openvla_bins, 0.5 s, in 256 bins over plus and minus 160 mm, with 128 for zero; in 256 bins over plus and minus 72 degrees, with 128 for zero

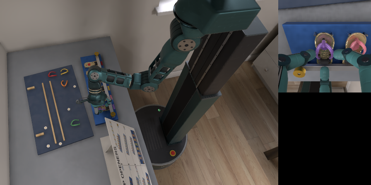R -204 75 1172, 9 44 89, 22 -88 41, 36, tips 0 -28 152, 24 14 152, -20 11 151. Base. Camera 1135, 9 -49 -87

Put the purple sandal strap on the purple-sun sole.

128 130 132 128 128 128 69 128 124 129 133 131 129 126 129 128 128 128 128
